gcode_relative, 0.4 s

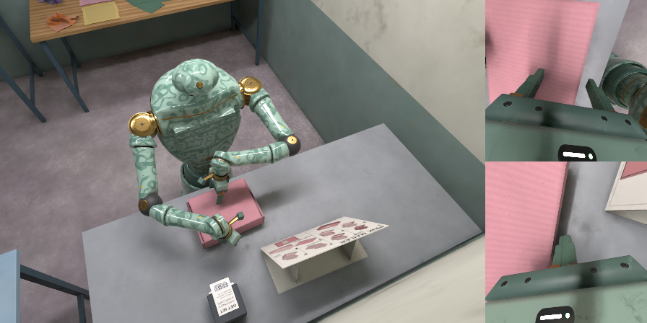R 570 -62 854, 1 35 -94, 91 38 15, 0. L 373 -67 905, 10 -25 -96, -99 5 -11, 82. Base. Camera 935 -220 2039, -49 25 -84, 44 90 1

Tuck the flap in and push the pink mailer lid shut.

T1 G91 G1 X0.0 Y0.0 Z0.0 A0.0 B0.0 C0.0 S3.8
T2 G91 G1 X-1.0 Y0.5 Z-13.6 A0.0 B0.0 C0.0 S81.3
